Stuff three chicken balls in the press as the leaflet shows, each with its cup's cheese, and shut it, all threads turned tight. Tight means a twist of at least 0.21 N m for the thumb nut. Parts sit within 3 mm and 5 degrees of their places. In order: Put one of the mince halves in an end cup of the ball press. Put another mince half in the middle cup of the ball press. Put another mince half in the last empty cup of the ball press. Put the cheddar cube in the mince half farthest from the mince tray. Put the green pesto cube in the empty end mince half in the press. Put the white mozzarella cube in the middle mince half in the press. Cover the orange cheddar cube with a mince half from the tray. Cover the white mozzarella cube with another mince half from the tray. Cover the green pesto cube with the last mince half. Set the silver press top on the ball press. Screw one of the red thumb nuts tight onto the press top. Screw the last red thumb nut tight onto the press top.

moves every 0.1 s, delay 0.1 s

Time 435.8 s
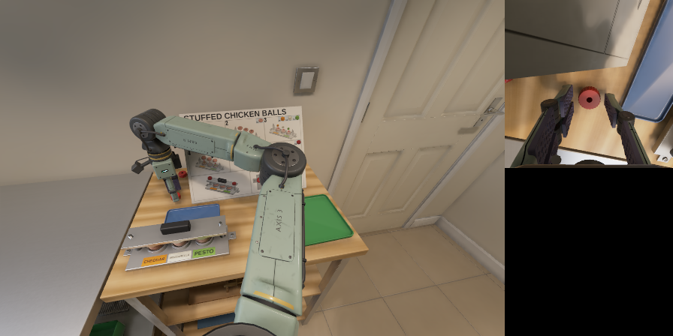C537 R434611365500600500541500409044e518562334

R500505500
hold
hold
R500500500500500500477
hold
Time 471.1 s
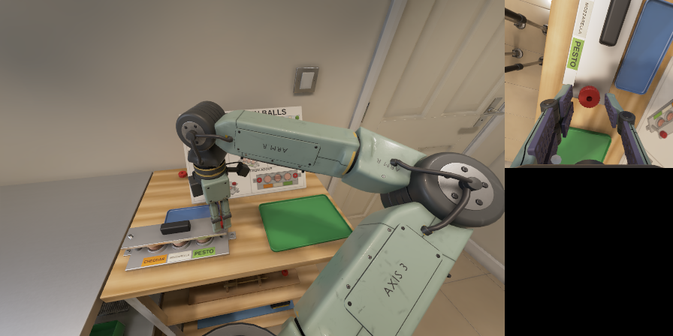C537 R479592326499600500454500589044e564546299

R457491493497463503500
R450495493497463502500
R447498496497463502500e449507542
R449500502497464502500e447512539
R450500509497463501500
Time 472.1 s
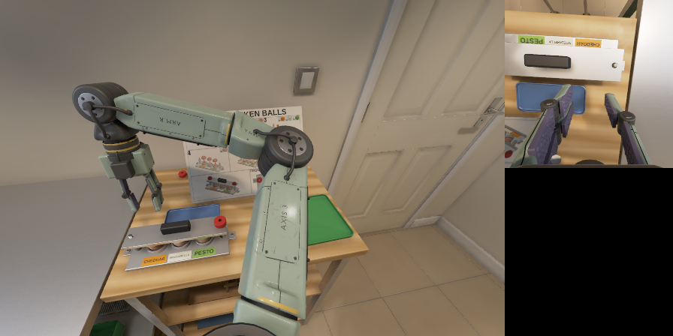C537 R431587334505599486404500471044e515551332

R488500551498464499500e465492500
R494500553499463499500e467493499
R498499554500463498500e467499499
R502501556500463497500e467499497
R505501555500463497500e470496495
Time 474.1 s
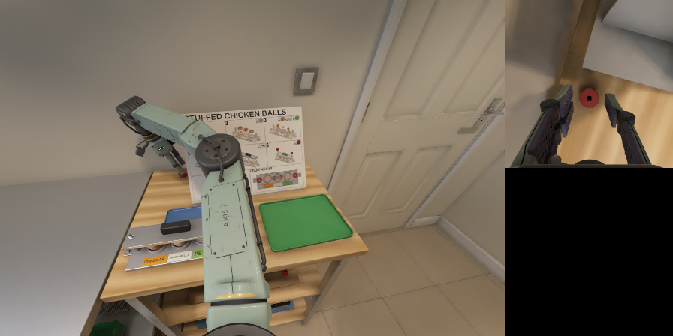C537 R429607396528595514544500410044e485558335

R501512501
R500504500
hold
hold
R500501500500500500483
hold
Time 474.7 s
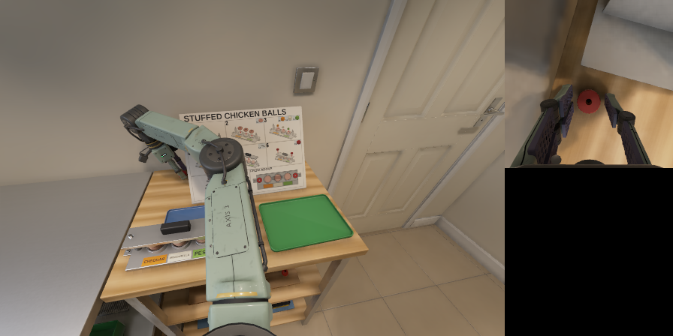C537 R429612396528595514544500410044e486559335

R500500500
hold
hold
hold
R500499500500500500495
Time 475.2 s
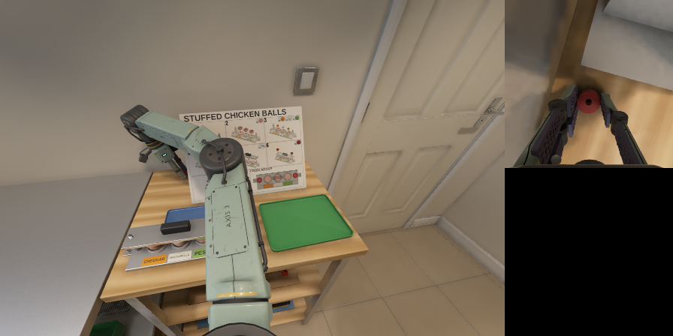C537 R429612396528595514544500410031e486559335

R500494500
R500489500
R500486500
R500487500
R500492500
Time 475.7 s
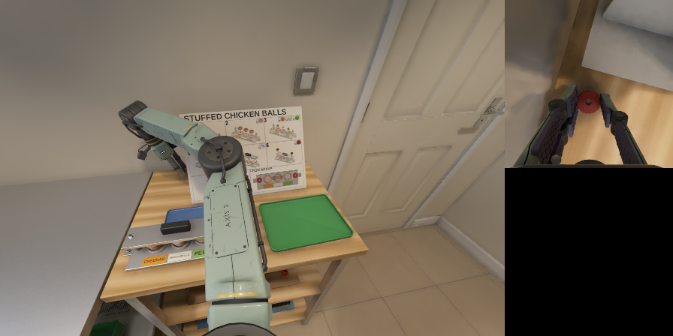C537 R429608396528595514544500410031e485558335

hold
R500500500
hold
R500500499500499500500
R499500495500496500500
R498500489500491500500
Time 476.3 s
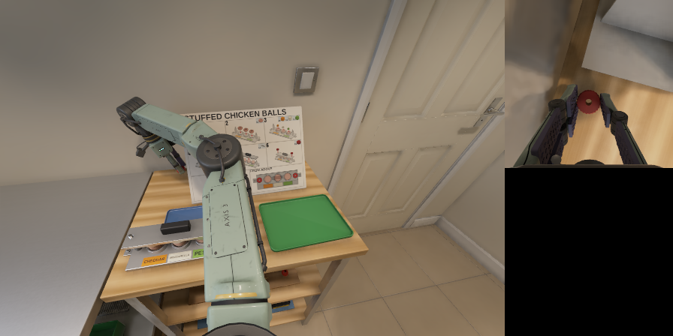C537 R429606395527595514546500411031e486556334

R496500478500486500500
R494500470499483500500
R493500464499481500500
R492502462499480500500
R492503462499480500500
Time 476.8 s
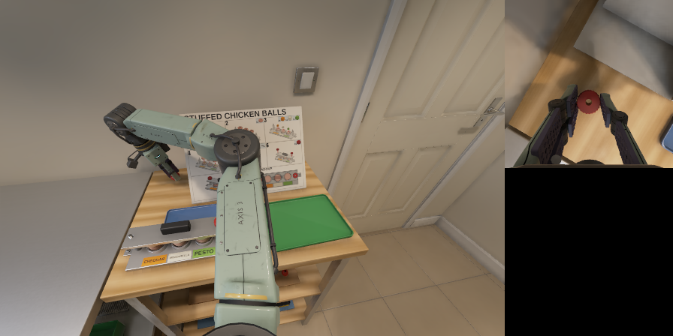C537 R427606383523595521567500426031e495554334

R493505464499481500500
R495507473499486500500
R496509482499492500500
R497510490499496500500
R499509497
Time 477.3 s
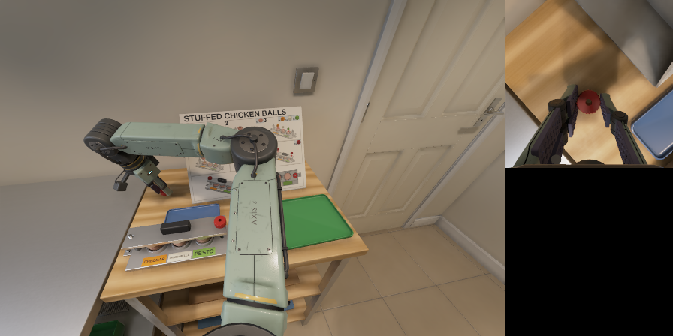C537 R423610366516595527586500449031e503553334

R500506500
R500503501500500500513
hold
R500500500
hold
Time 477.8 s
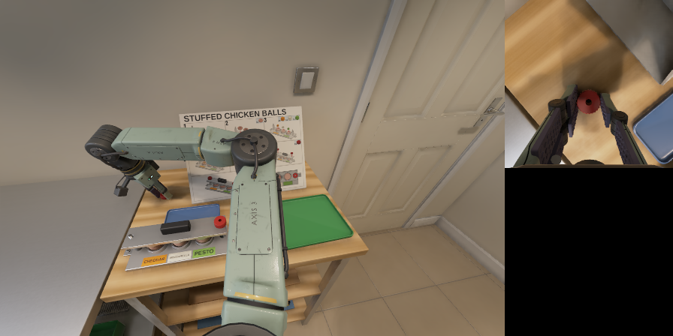C537 R423612366516595527586500449031e503554334

hold
hold
R500500500499499501500
R500500500495491503500
R501501501490481505500
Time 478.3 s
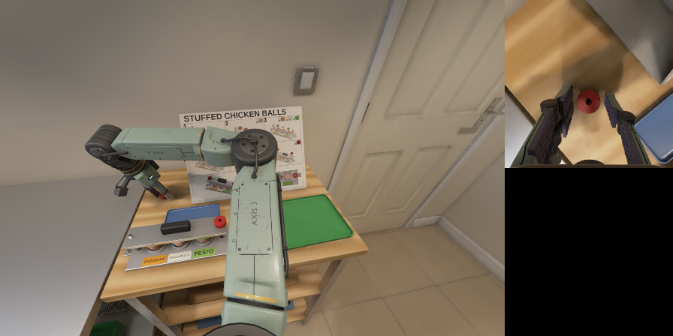C537 R423612366514596526587500451044e504555334

R502501502486475505500
R501502502484474504500
R500502502486476503500
R500501501489481502500
R500501501494489501500
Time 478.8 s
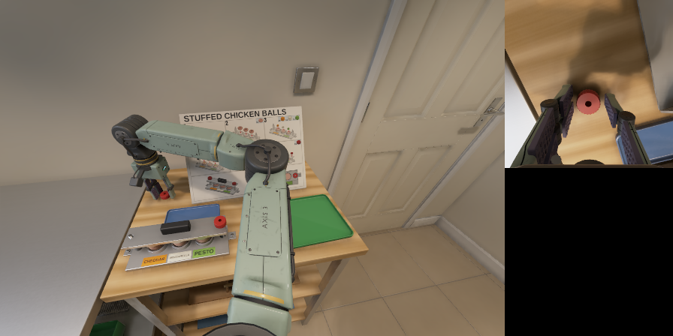C537 R424613367500600504600500493044e508562336

R500500500498497500500
hold
R500500500
hold
hold
R500500500500500500477
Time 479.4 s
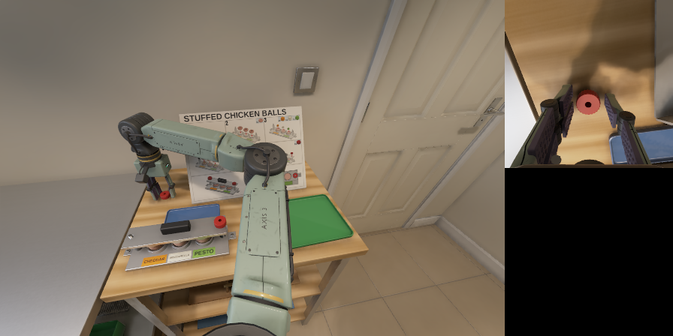C537 R424613367500600500600500499044e508563336

hold
hold
hold
hold
hold
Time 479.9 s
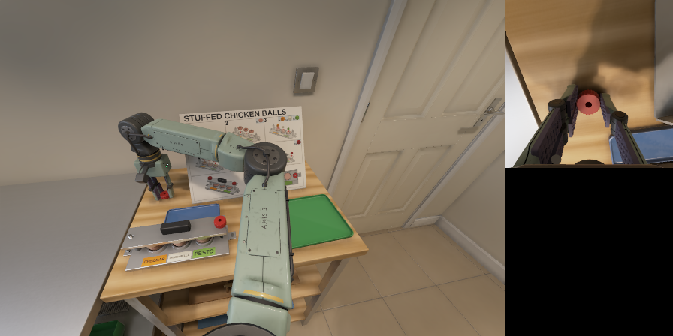C537 R424613367500600500600500499031e508563336

hold
hold
R500495500500499500500
R500485500500497500500
R500472497500490500500
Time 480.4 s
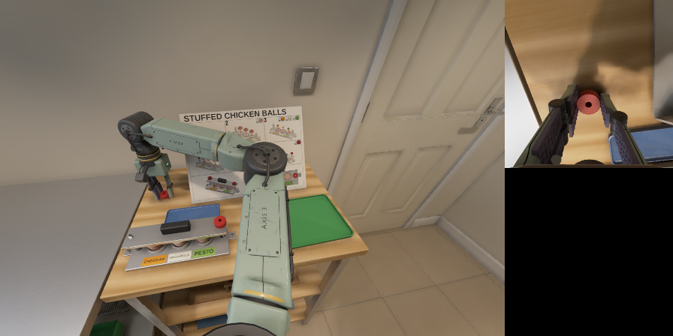C537 R424611367500600500600500500030e508563336

R500458492500479500500
R500453483500471500500
R501456473501469499500
R501464463500469499500
R501473456499469500500
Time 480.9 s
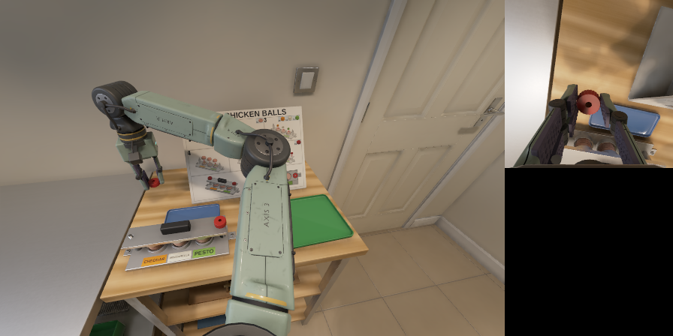C537 R424589357500600501590500544030e507554334

R501482452499469500500
R501488449499469500500
R501493447499469499500e505489495
R501498447499469499500e503490496
R501502454499474500500e500498499
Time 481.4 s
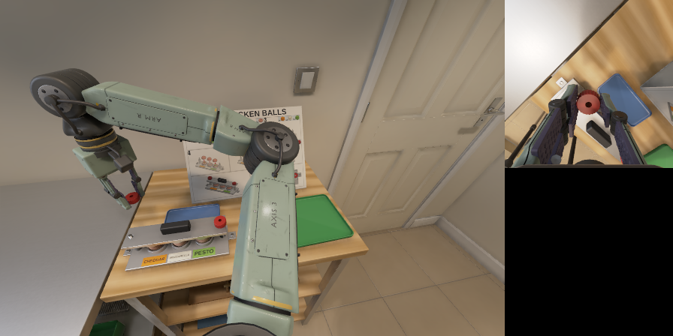C537 R424581330500600501550499587030e510549332

R501506466499482500500
R500507481499491500500
R500504492
hold
hold
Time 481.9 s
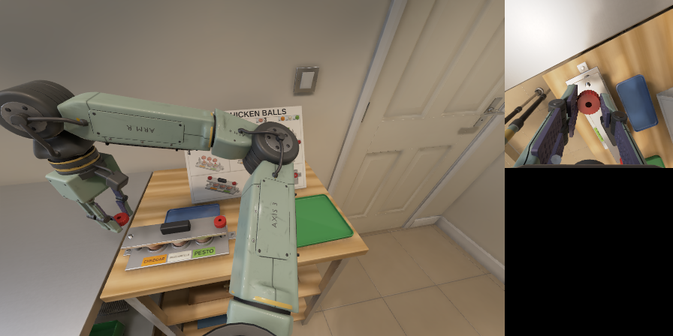C537 R425583318500600500528500596030e510549332

hold
hold
R499509500
R498517500
R499523500
R500524500
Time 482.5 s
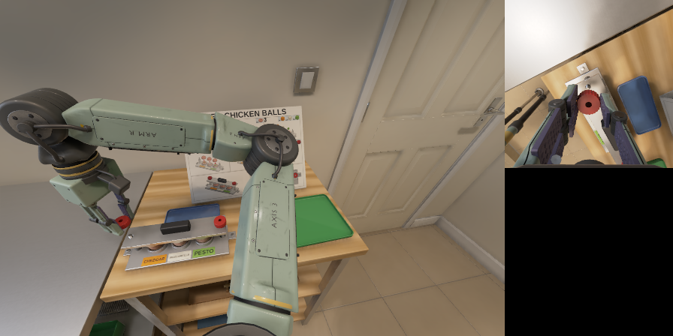C537 R424587318500600500529500596030e510551333

R500518500
R500510500
R500505500
R500503500500503500500
R500502501498519500500
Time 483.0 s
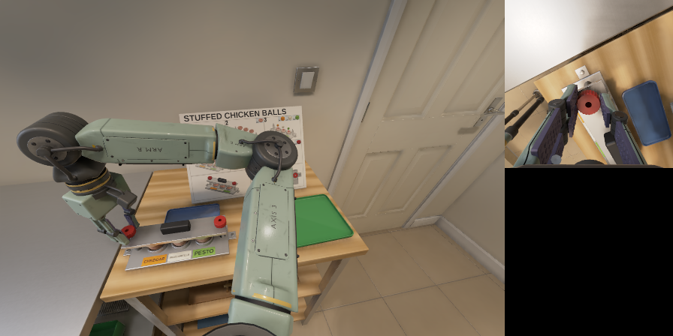C537 R424595318500600501529499596030e511555334

R500502502499538500500
R501502502500551500500
R501502501500557500500
R501502501500560500500e505487494
R501501501500561500500e503494497
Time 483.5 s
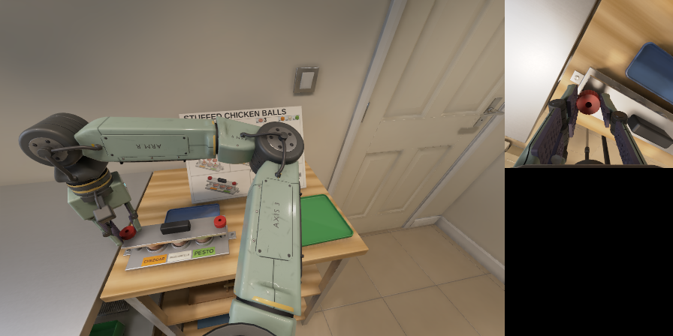C537 R425595318500600500590500544030e513546330

R501501501500559500500e501499500
R500501500500560500500e501501501
R500501500500561500500e501498499
R500501500500559500500e500501500
R499501500500560500500e500498499
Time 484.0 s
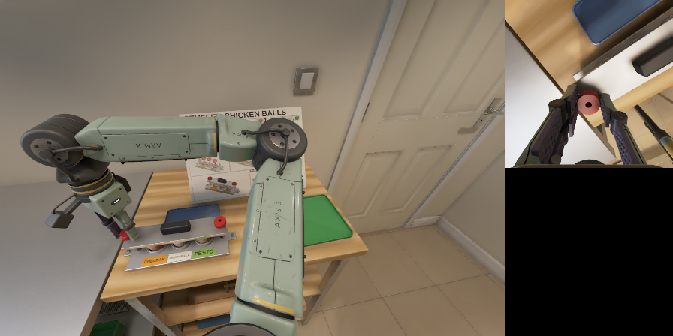C537 R425596317500600500580500439030e514546330

R499501500500561500500e499500500
R499501500500560500500e498505502
R498501500500559500500e499500500
R498501500500560500500e498501501
R498501501500560500500e499499500
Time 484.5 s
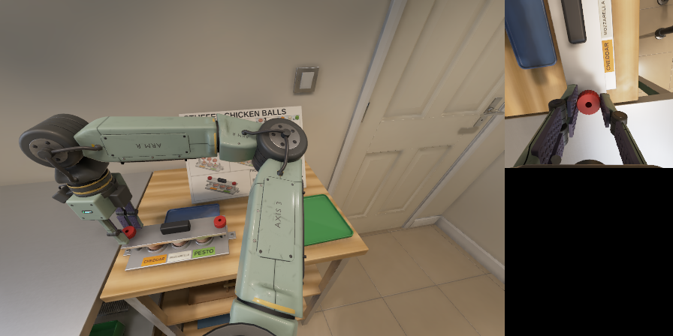C537 R425596317500600500480500402030e513546330

R498501501500559500500e499499500
R498501501500560500500e499502501
R498501502500560500500e500498499
R498501502500561500500e499500500
R498501502501560500500e500499500
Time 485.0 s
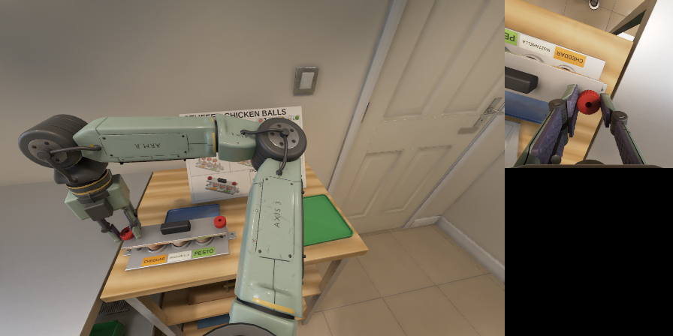C537 R425596317500600499403500475030e513546330

R498501502501558500500e499501501
R499501503501553500500e500496498
R499501503500545500500e499502501
R499501502500528500500e498506503
R499501502
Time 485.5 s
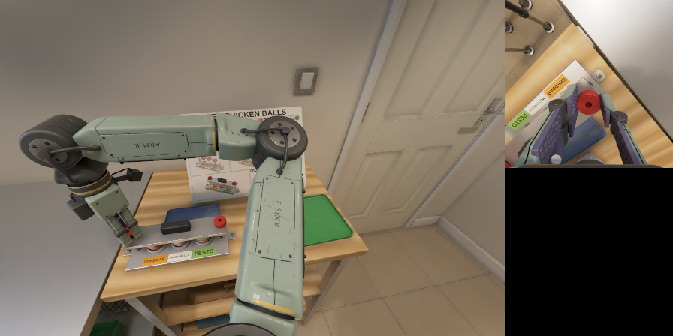C537 R424596317500600499422500563030e513547331

hold
hold
R499501502501500500510
R499501502501500500508
hold
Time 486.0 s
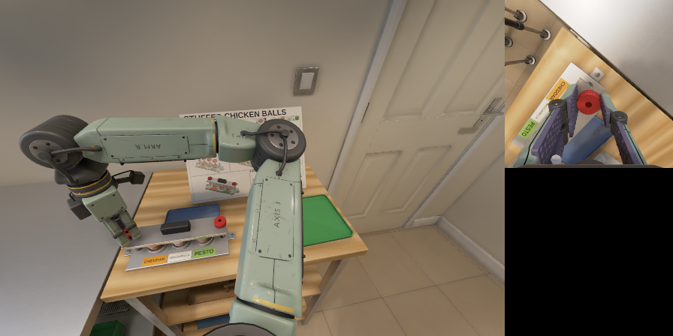C537 R424596317500600500425500566032e513547331

hold
hold
hold
R501500500500489500500
R501500500500471500500
R501500500500454500500e495521508
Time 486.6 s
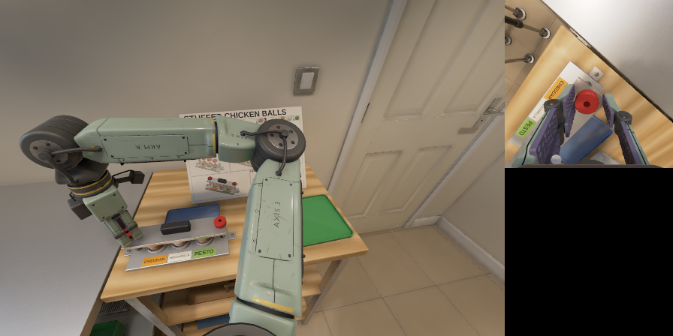C537 R424596318500600500421500561038e513548331

R500500500500446500500
R500500500500443500500e497508503
R500500500500441500500
R500500500500441500500e499499500
R500501500500442500500e501497499
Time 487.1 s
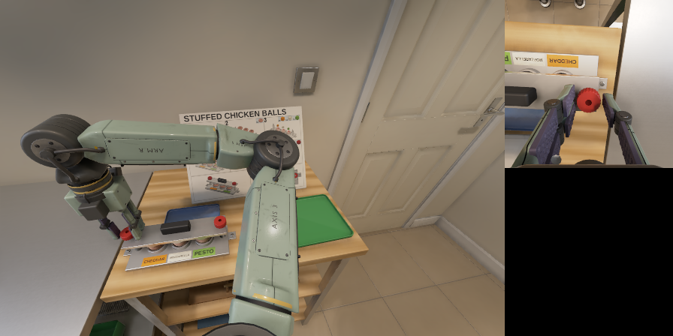C537 R425596318500600500410500457038e511555334

R501500500501442500500e501497499
R500500499500441500500e500500500
R500500500500440500500e500501500
R500500500500440500500e501498499
R501499500500440500500e500500500
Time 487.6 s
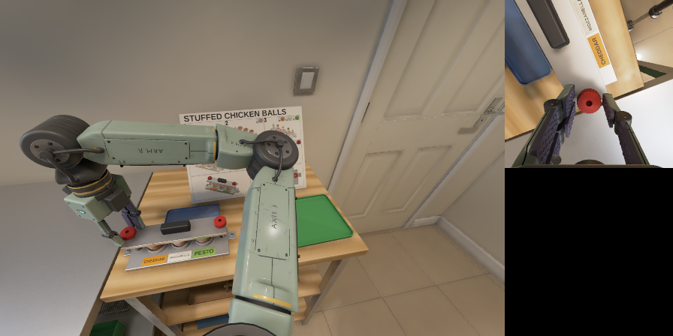C537 R425596317500600500498500400038e511554333

R500499500500441500500e500499500
R500500500500440500500e500503501
R500500500500441500500e501500500
R500500500500440500500e501500500
R500500500500441500500e501497499
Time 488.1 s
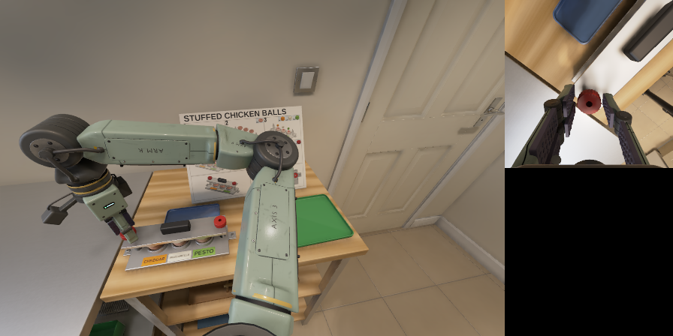C537 R425596317500600500589500455038e511554333

R500500500500441500500e500502501
R500500501500441500500e501500500
R500500501500441500500e501498499
R500500500500440500500e500500500
R500500500500443500500e499504502
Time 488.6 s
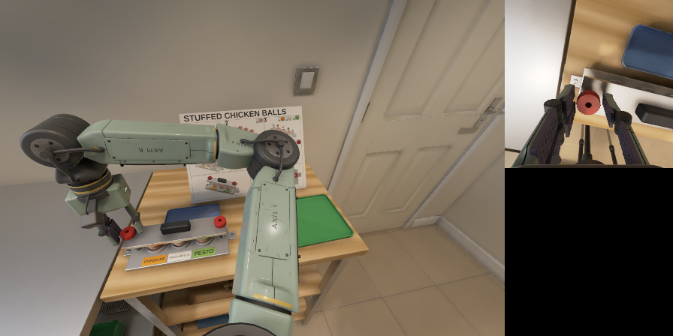C537 R425596318500600500587500550038e512554333

R500500500500450500500e500499500
R500500500500465500482
R500500500500484500500
R500500500500496500500
hold
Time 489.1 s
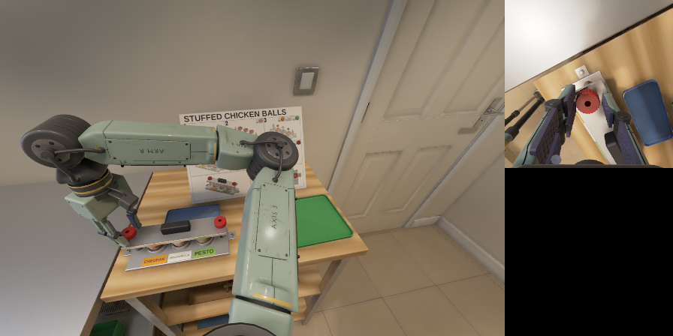C537 R425596317500600500528500596032e511555334

hold
hold
hold
hold
R500500501500511500500
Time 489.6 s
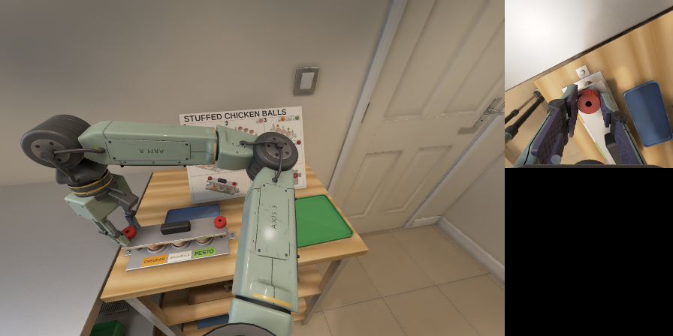C537 R425596317500600500528500596030e511555334

R500500501500530500500
R500500501500546500500e506478491
R501500501500555500500
R501500501500558500500e503487494
R500500501500560500500e501493497
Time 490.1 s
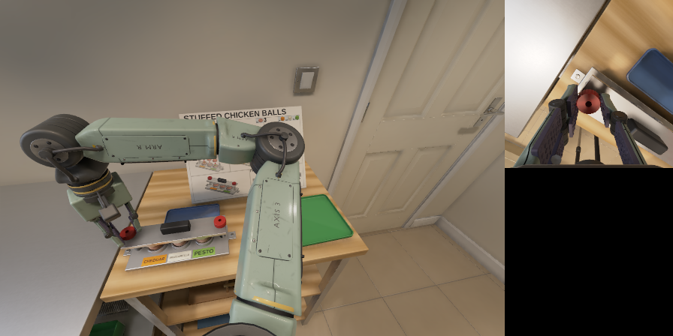C537 R425596317500600500584500554030e514547331

R500500501500560500500e500499500
R500500501500559500500e500500500
R500500501500560500500e500498499
R500500500500560500500e499500500
R500500501500561500500e500498499
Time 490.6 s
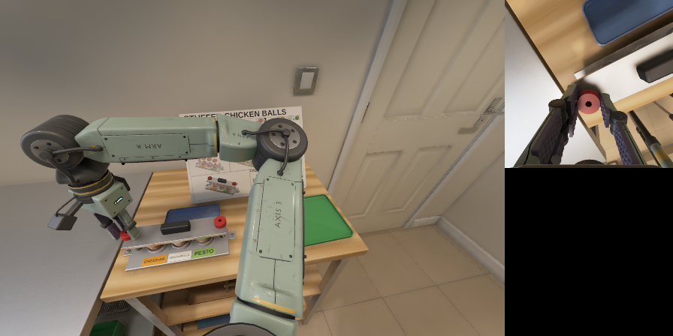C537 R425596317500600500586500448030e514546330

R499500501500559500500e499500500
R499500501500560500500e499498499
R499500501500559500500e499499500
R499500501500559500500e498504502
R499500501500559500500e499500500
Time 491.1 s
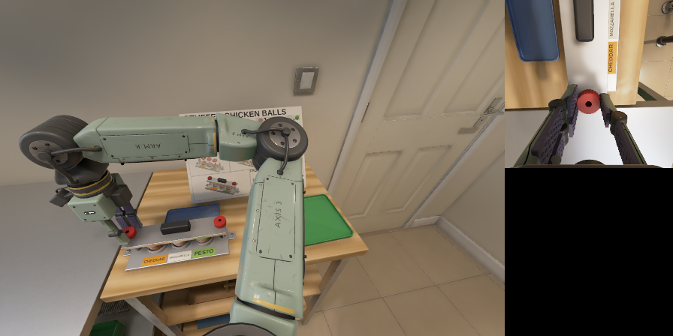C537 R425596317500600501491501400030e513547330

R499500501499560500500e499500500
R499500502500559500500e500500500
R499500502500559500500e500500500
R499500502500559500500e500502501
R499500502500559500500e501498499
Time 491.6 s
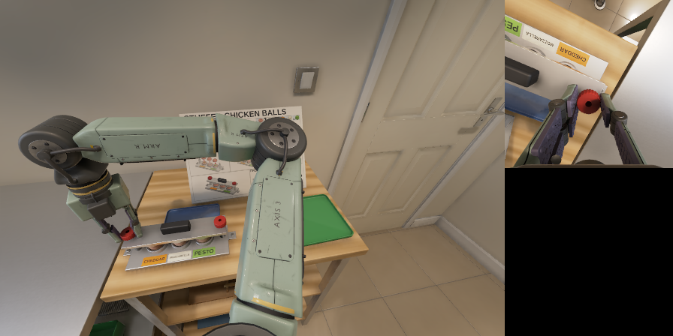C537 R425596317500600500411500454030e513546330

R500499502500559500500e501500500
R500499502500557500500e501497499
R500499502501550500500e500501501
R500499502501536500500e500503501
R500499502500518500500
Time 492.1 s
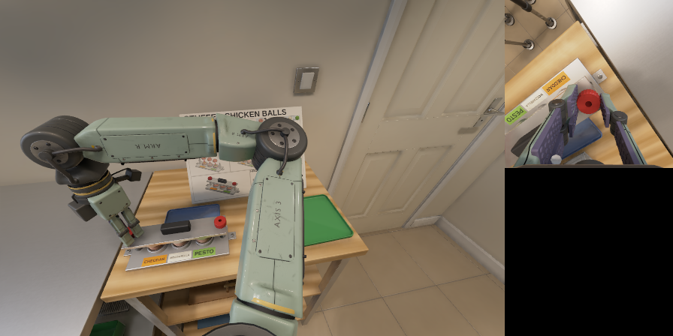C537 R425596317500600500415500553030e513546330

hold
hold
R500499502501500500510
R500499502501500500509
hold
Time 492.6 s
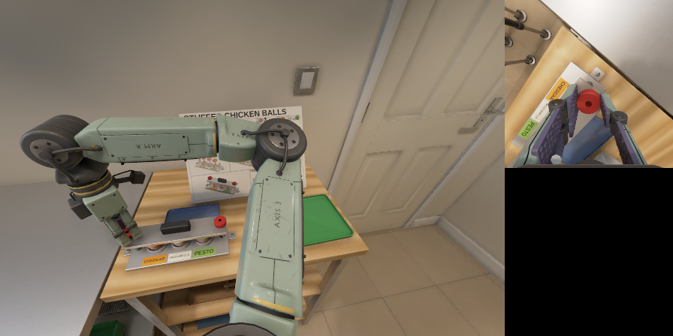C537 R425596318500600500425500566035e513546330

hold
R500500499500496500500
R500500499500480500500
R500500500500462500500
R500501500500450500500
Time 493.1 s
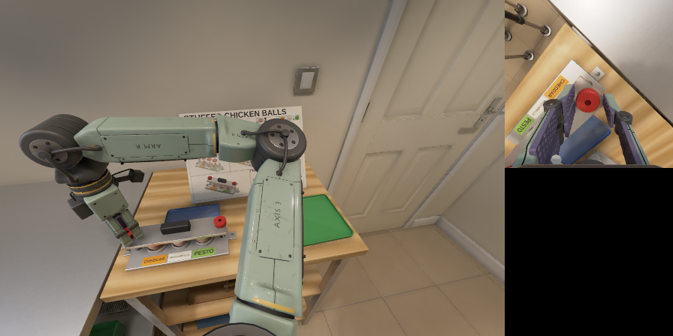C537 R425596318500600500413500549039e513549332

R500501500500444500500
R500500499500440500500e496510504
R500500500500441500500e499497499
R500500500500441500500e499499500
R500500500500440500500e499500500
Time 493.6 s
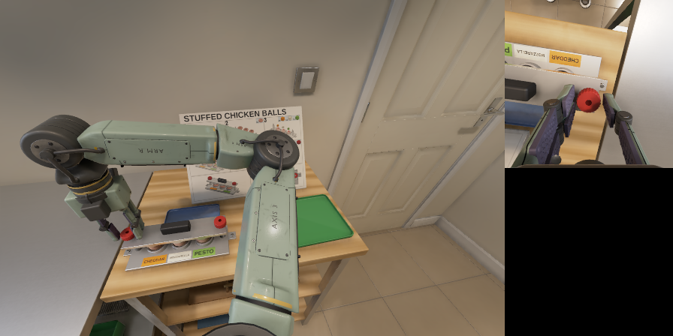C537 R425596318500600500415500448039e511554334

R500500500500440500500e499503501
R500500500500441500500e501498499
R500500500500442500500
R501500500500441500500e501500500
R500500500500441500500e501499500
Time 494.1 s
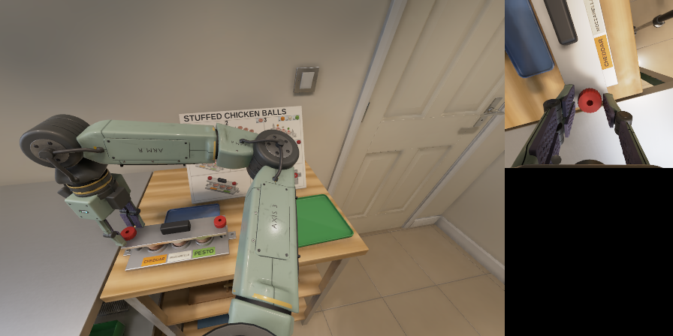C537 R425596317500600500509500400039e511555334

R500500500500440500500e502496499
R500500500500441500500e500502501
R501500500500440500500e501500500
R500500500500440500500e501498499
R500500500500441500500e501498499
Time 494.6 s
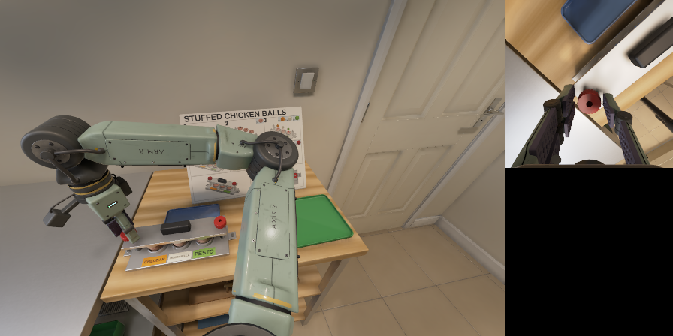C537 R425596317500600500593500464039e511554333

R500500500500440500500e500503501
R500500500500440500500e500503501
R500500500500441500500e501497499
R500500500500441500500e500500500
R500500500500447500500e499503501
